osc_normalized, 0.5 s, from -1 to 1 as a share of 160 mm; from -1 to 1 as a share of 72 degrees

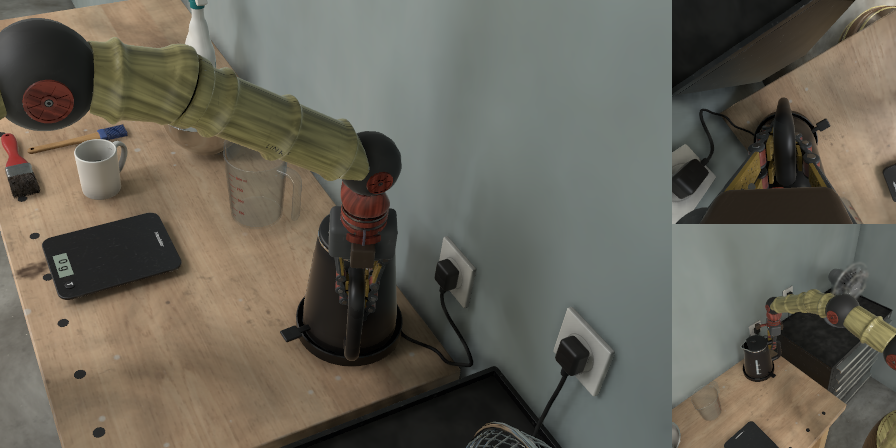R 638 538 1032, -2 8 -100, -95 -31 0, 17. Camera 848 -318 1934, -21 73 -65, 95 32 5

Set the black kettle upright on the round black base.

[-0.004, 0.001, -0.028, -0.023, -0.006, 0.001, 0.27]
